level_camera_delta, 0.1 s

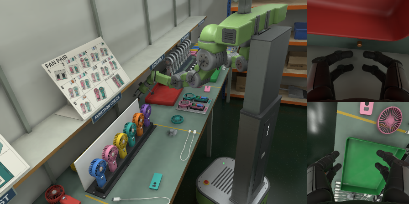R 414 796 1797, 0 100 0, -99 0 17, 90, tips 19 -53 147, 18 54 146, -18 53 146, -18 -53 147. L -231 876 1569, -67 72 18, -26 0 -96, 20, tips 18 18 131, 18 -18 131, -18 -17 131, -18 18 131. Base. Camera 913, -5 51 86, 99 10 0

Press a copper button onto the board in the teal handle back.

R501499499500500500501t500499500i500500500m500500500r500500500 L499501500500500498499t500500500i500500500m500500500r500500500 B500500500
